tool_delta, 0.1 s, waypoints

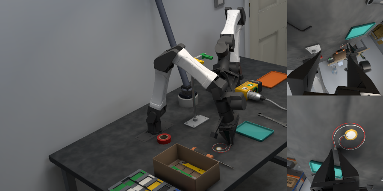R 255 1042 1642, 25 97 9, -88 19 43, 15. L 293 948 1934, -23 66 -71, 59 -49 -65, 75. Camera 1056, -5 43 90, 99 11 0

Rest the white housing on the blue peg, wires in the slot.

R500500500499500499497
